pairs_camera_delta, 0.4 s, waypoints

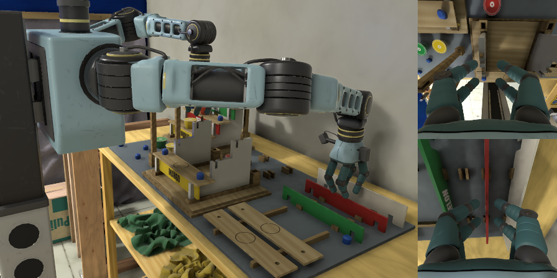R 344 125 945, 3 94 34, 84 -21 50, 22, tips 18 -19 131, 19 19 131, -19 19 131, -19 -19 131. L -33 -89 1115, -5 95 29, 54 27 -80, 30, tips 19 23 131, 19 -23 131, -19 -23 131, -19 23 131. Base. Camera 477, 3 -95 -31

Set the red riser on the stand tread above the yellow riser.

R: position x=+0 y=+2 z=+2 rotation rx=+0.3 ry=+0.3 rz=-0.2 grip=+1 thumb thumb_x=+0 thumb_y=+0 thumb_z=+1 index index_x=+0 index_y=+1 index_z=+0 middle middle_x=+0 middle_y=+0 middle_z=+0 ring ring_x=+0 ring_y=+0 ring_z=+0 | L: position x=+1 y=-59 z=+88 rotation rx=+1.0 ry=+0.3 rz=-1.0 grip=-1 thumb thumb_x=+0 thumb_y=+0 thumb_z=+0 index index_x=+0 index_y=+0 index_z=+0 middle middle_x=+0 middle_y=+0 middle_z=+0 ring ring_x=+0 ring_y=+0 ring_z=+0 | base forward=+0 left=+0 turn_left=+0.0
